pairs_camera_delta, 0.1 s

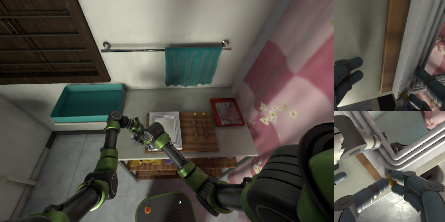R -107 210 858, 7 61 79, 89 31 -32, 2, tips 0 -9 144, 12 11 146, -12 10 146. L -141 176 910, 36 67 65, 93 -26 -25, 80, tips 0 49 146, 12 -48 146, -12 -48 147. Base. Head -11 54. Camera 1662, 0 -58 -81

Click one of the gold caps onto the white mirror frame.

R: position x=+1 y=+1 z=+2 rotation rx=+0.0 ry=-0.1 rz=+0.1 grip=+5 thumb thumb_x=+0 thumb_y=-3 thumb_z=+0 index index_x=+0 index_y=+4 index_z=+0 middle middle_x=+0 middle_y=+4 middle_z=+0 | L: position x=-1 y=+5 z=+5 rotation rx=-0.5 ry=-1.5 rz=+0.9 grip=-15 thumb thumb_x=+0 thumb_y=-12 thumb_z=+1 index index_x=+0 index_y=+0 index_z=+0 middle middle_x=+0 middle_y=+0 middle_z=+0 | base forward=+0 left=+0 turn_left=+0.0
